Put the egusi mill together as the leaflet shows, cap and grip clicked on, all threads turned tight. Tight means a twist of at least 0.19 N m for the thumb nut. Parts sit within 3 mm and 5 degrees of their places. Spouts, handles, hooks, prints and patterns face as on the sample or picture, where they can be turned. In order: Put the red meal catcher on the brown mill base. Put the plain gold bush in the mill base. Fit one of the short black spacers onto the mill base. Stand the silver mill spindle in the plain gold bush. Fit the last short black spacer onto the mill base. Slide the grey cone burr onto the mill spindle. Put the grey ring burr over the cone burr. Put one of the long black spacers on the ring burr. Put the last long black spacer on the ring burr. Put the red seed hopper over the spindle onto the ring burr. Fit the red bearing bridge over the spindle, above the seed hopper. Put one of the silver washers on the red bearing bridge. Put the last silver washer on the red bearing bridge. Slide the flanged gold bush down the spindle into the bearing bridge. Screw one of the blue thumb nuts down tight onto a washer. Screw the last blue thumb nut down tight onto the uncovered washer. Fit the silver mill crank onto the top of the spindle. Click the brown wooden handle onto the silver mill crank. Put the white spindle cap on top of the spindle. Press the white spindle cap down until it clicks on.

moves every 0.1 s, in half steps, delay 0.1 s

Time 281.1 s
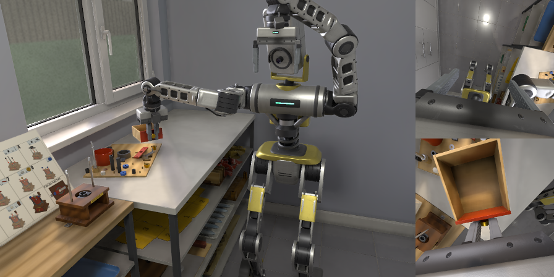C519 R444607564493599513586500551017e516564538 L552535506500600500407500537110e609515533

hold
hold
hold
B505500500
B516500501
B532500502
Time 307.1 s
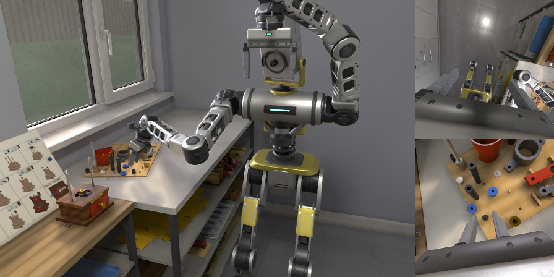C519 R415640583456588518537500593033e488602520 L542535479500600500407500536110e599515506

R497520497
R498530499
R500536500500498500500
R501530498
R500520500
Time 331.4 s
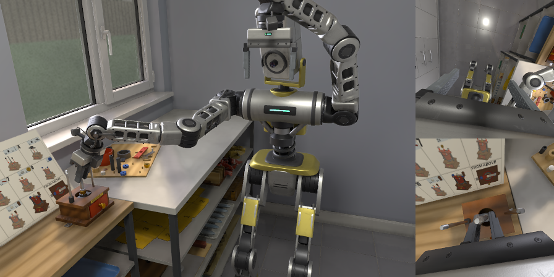C519 R388620508456588517535500594021e481586519 L542535479500600500407500536110e599515506

R500412500
R499410502
R498418508500500500512
R487454536500498500500
R477498566500494500500
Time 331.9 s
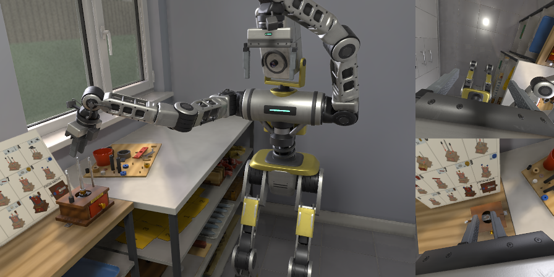C519 R388597510456588517534500594032e478572520 L542535479500600500407500536110e599515506

R472532583500492500500e491532503
R470548589500492500500
R470554589500492500500
R470556587500492500500
R470554589500492500500
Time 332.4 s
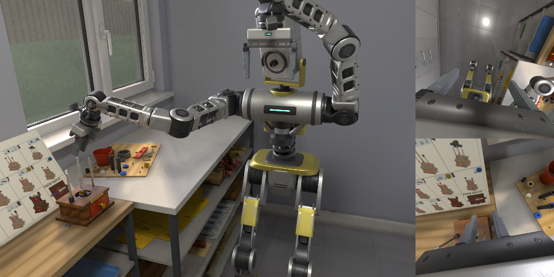C519 R379609535455588513527500596033e473580524 L542535479500600500407500536110e599515506

R470554589500492500500
R472554590500492500500
R472554588500492500500
R470554587500492500500
R470554587500492500500
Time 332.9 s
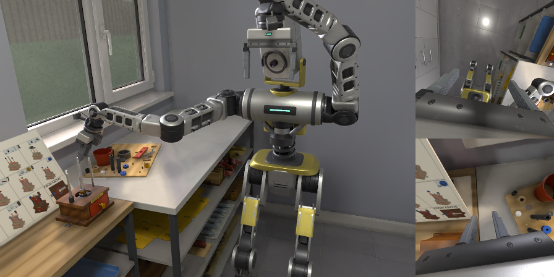C519 R372622557454588509520500598033e467585531 L542535479500600500407500536110e599515506

R470554587500492500500
R471554585500492500500
R475550580500494500500
R477544572500494500500
R484530552
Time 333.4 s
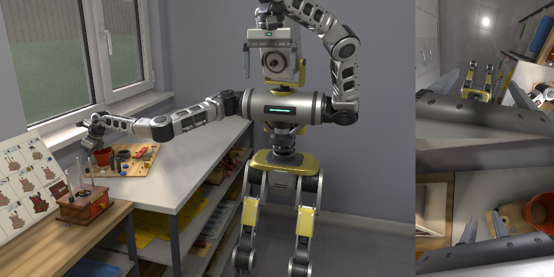C519 R364637580454589506513500599033e456590545 L542535479500600500407500536110e599515506

R490518532499496502500
R496508513
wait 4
R500500500
hold
hold
R500510500
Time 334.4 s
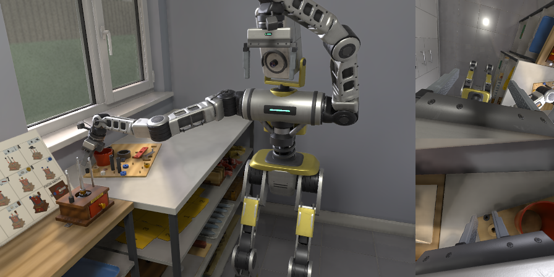C519 R362640587453588505511500599033e453592552 L542535479500600500407500536110e599515506

R499520502
R499530502501502498500
R499536502
R500532500
R500520500
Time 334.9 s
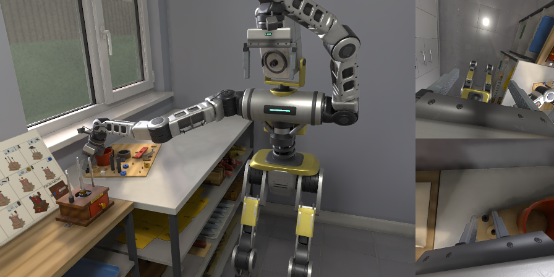C519 R362646587454589505512500599033e453594554 L542535479500600500407500536110e599515506

R501510498
hold
hold
R500500500500500500468
hold
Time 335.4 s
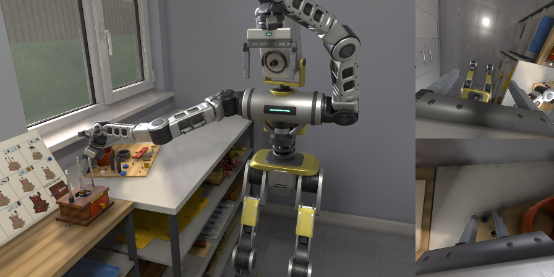C519 R362649587454589505512500599033e453596554 L542535479500600500407500536110e599515506

hold
hold
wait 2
R500486500
R501468498
R505442491
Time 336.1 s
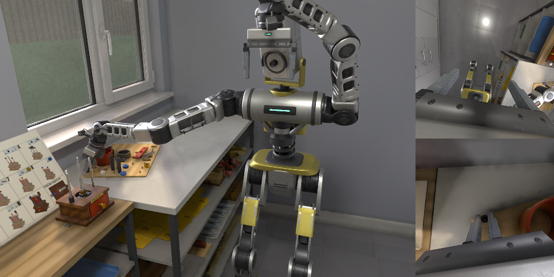C519 R362646587454588505512500599015e453594553 L542535479500600500407500536110e599515506

R510424480500502500500e510474469
R525426453500506500500
R537438428500508500500
R544444415502508501500
R546446414500510500500
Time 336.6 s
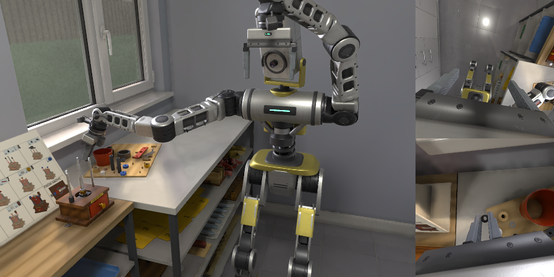C519 R370627572453588508516500599015e461588538 L542535479500600500407500536110e599515506

R546448414500510500500
R544450415500510500500
R544448413501510498500
R546448414501510498500
R546448414498508499500
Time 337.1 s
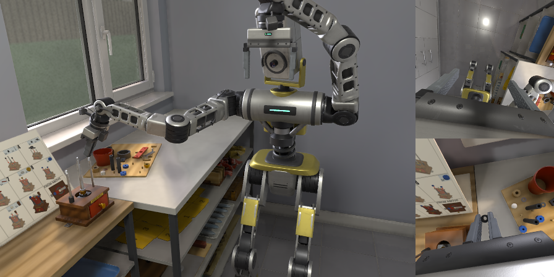C519 R381614551454588512525500597015e472584525 L542535479500600500407500536110e599515506

R544448413498508499500
R544448415500510500500
R544450415500510500500
R542460419500508500500
R537476428501508498500
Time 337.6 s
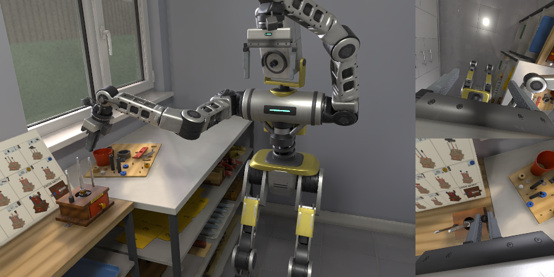C519 R393600527455588516533500594015e484578517 L542535479500600500407500536110e599515506

R525502455
R510520482
R501520496
hold
hold
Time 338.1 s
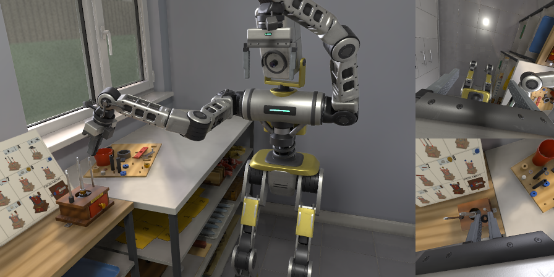C519 R398601519457588517536500593015e489578514 L542535479500600500407500536110e599515506

hold
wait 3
R490500505
R481502509499502502500
R476512511
R478520510
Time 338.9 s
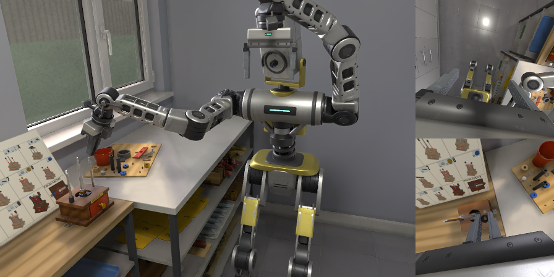C519 R395602521456588517537500593015e486578516 L542535479500600500407500536110e599515506

R486522506
R496518501
R500510500
hold
hold
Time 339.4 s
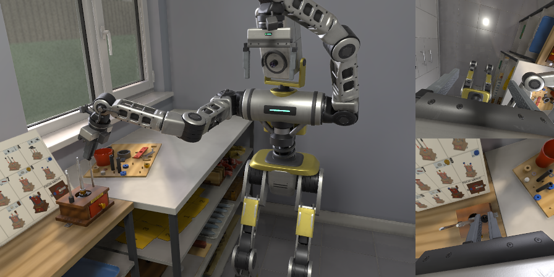C519 R393606522456588517537500593015e485580516 L542535479500600500407500536110e599515506

R502502501
R501504498
R501508498
R500508500
hold
hold
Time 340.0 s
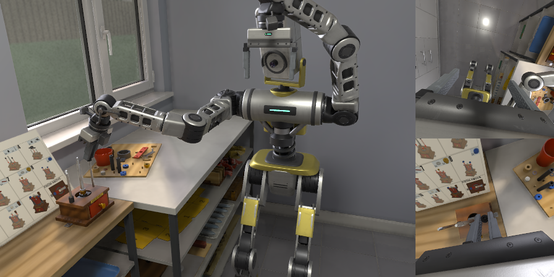C519 R393607521456588517537500593015e486581516 L542535479500600500407500536110e599515506

hold
R500510500
R500524500
R500544500
R500560500
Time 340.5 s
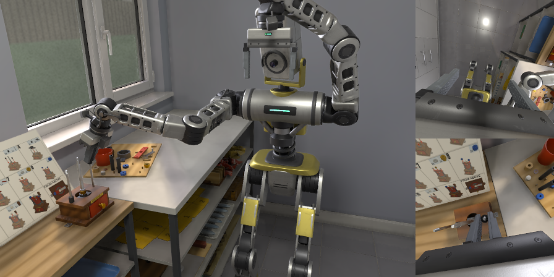C519 R393613522456588517537500593015e486584516 L542535479500600500407500536110e599515506

R500572500e507546504
R500574500
R500564500
R500550500
R500532500
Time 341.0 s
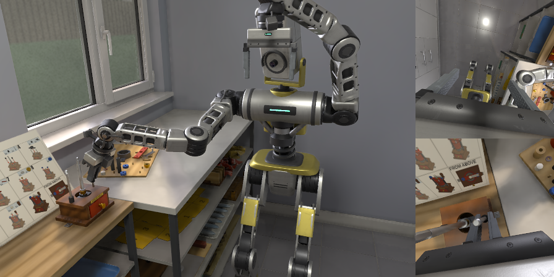C519 R393629521456588517537500593015e488593517 L542535479500600500407500536110e599515506

R500520500
hold
R500502500
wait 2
R500500500502500501511
hold
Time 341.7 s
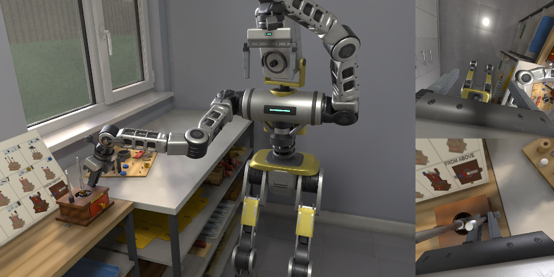C519 R393633522456588517537500593015e488595518 L542535479500600500407500536110e599515506

R500500500500500500500
hold
hold
hold
R500488500
R500470500
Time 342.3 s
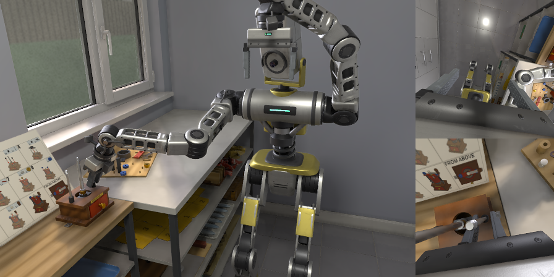C519 R393632521456588518537500593026e488595517 L542535479500600500407500536110e599515506

R500446500
R500426500
R500416500
R499412502
R499410504
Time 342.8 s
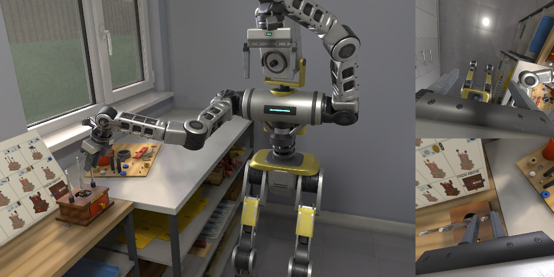C519 R393615521456588517537500593026e487587516 L542535479500600500407500536110e599515506

R498416512500502500529
R491450548500506500500
R484488585500510500500
R481516601500512500500
R481526605500514500500
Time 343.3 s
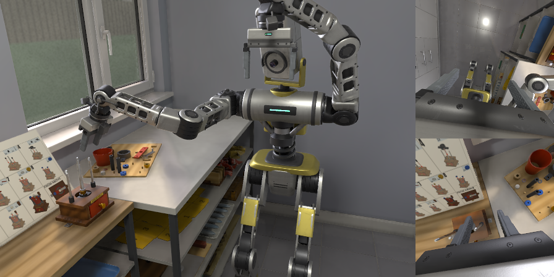C519 R390602537457588520543500590055e481579519 L542535479500600500407500536110e599515506

R481530605500514500500
R480528605500512500500
R480528605500512500500
R482530603500514500500
R482530603500514500500e456518541
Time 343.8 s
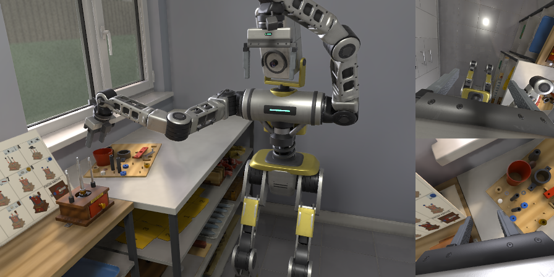C519 R385610566460588525554501584055e471582526 L542535479500600500407500536110e599515506

R481528605500512500500
R481528605500512500500
R480528603502512501500
R480528603502512501500
R482528603500514500500
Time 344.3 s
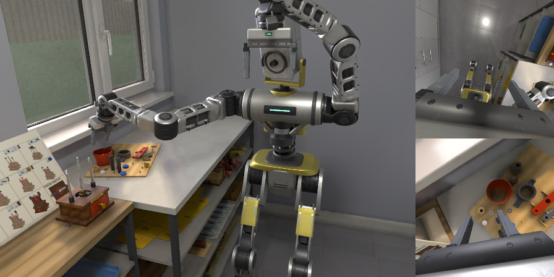C519 R379618595464588530564500577055e459585540 L542535479500600500407500536110e599515506

R482528603500514500500
R480528603500512500500
R482528603500512500500
R481528605500512500500
R481528605500512500500
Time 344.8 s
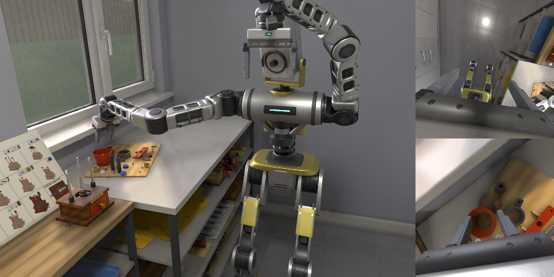C519 R374626624468588534573500569055e448586561 L542535479500600500407500536110e599515506

R483528601499514502500
R484536589499512502500
R486542571502508501500
R491538541502504501500
R497530516500502500500
